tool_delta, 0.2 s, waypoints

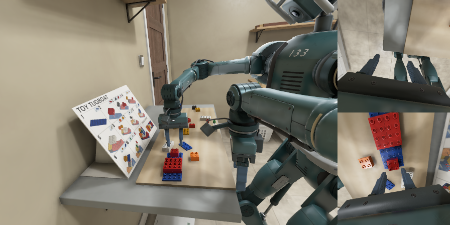R -1 338 608, 0 100 0, -100 0 6, 40. L 163 309 367, 0 100 -1, 28 1 96, 76. Base. Camera 401, -2 32 95, 100 7 0

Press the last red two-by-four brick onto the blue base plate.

R455493477500500488534 L500500500
